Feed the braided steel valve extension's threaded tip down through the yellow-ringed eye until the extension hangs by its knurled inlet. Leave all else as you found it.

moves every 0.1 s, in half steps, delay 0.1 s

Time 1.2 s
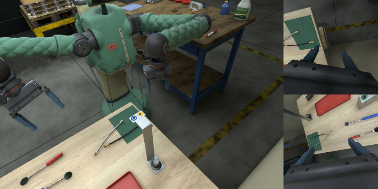C543 R405611344550584481422535449110e281582437 L496635392499600494599502515073e569605497

R534468485493504477500 L398524479494536501500e442522442
R527476491495504483500 L406526480494538501494e445524448
R518484497 L417526480494538501500
R507490503497500496500 L421526483494538501493
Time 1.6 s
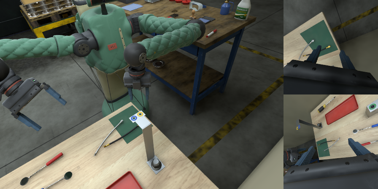C543 R410606342560577477425543449110e282583436 L478640387496600491600503491061e561607489

R501494504 L430528485494538501500
L440528487494536501494
L451528487494536501500
L457532490494538501494e469526476
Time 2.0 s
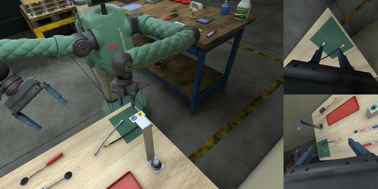C543 R411606341560576476425543449110e282584435 L463647384493599489593502464048e553612482

L468532494494536501500
L475530495494536499494
L485524497494530499500
L494518499496522501500
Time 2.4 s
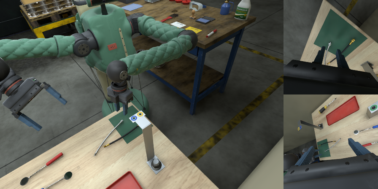C543 R411606341560576476425543449110e282584436 L456654381490599487580500440036e549617479

L498510502498512500500
L500502502
hold
hold
hold
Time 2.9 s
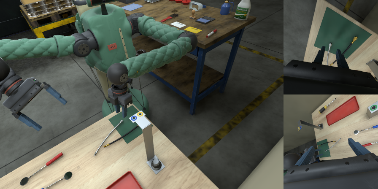C543 R411606341560576476425543449110e282584436 L456656381489599487576500435036e549620479

hold
L501496504
R502494508 L501494506
R502492508
L501494504
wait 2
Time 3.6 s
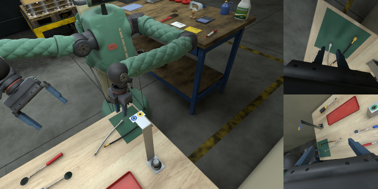C543 R411606342560576476425543449110e282583436 L456656381489599487576500435036e550619479

L498510500
L496524499
L496534499500500502500
L498534498
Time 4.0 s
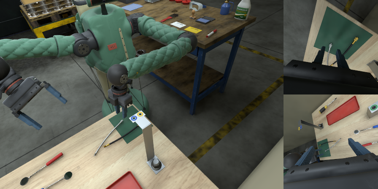C543 R411606342560576476425543449110e282583436 L456659381489599487576500435036e549622478

L498536500
L498534500e491520494
L498524500
L498514502
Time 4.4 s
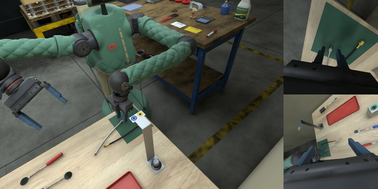C543 R411606342560576476425543449110e282584436 L455668380488598487576501435036e549626478

L498504502
L500500502
hold
L501498504500502500464
